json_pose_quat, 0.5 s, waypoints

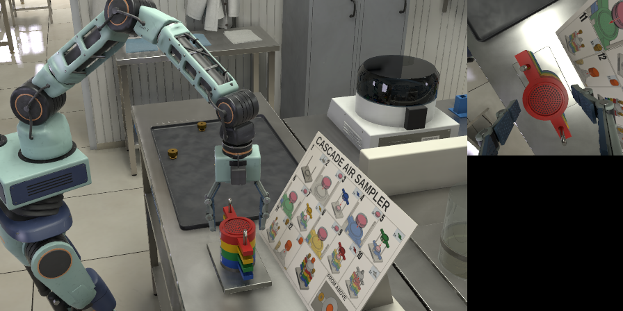R 264 -529 125, 0 1 -100, 84 -55 -1, 98. Base. Camera -413 -1474 910, 51 72 -47, 81 -58 -1
{"arm": {"position": [0.264, -0.529, 0.125], "rotation": [0.006, -0.879, -0.477, -0.001], "gripper": 0.098}, "base": [0.000, 0.000, 0.000]}

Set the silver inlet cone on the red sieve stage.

{"arm": {"position": [0.271, -0.518, 0.164]}}
